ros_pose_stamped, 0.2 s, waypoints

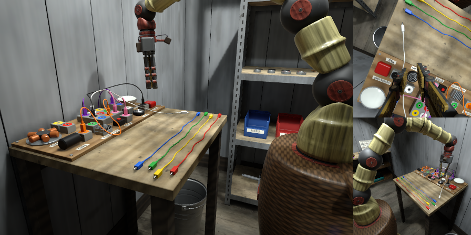R 665 -107 142, -9 5 -99, -47 88 9, 25. Base. Camera 191 737 310, 37 -87 -31, -92 -39 0
pose: {position: {x: 0.6652, y: -0.1074, z: 0.1416}, orientation: {x: 0.245, y: -0.968, z: -0.035, w: 0.040}}
gripper: {position: 0.0248}
base: {forward: 0.0000, left: 0.0000, turn_left: 0.000}

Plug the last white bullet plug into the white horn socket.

pose: {position: {x: 0.6351, y: -0.1320, z: 0.1204}, orientation: {x: 0.262, y: -0.956, z: -0.028, w: 0.128}}
base: {forward: -0.0001, left: 0.0000, turn_left: 0.000}
